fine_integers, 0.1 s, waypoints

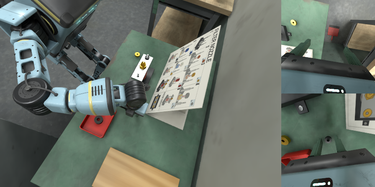R 610 -315 12, 0 0 -100, 100 5 0, 39. L 487 221 197, 0 0 -100, 0 100 0, 110. Base. Camera 674 -513 650, -10 43 -90, 90 43 10
61036,-31493,1213,-21693,-22723,-49,3897,48718,22082,19678,-22,31412,-2,11000,0,0,0

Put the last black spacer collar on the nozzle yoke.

61036,-31499,1232,-21767,-22716,-56,1286,48719,22082,19675,-22,31412,-2,11000,-68,-10,0
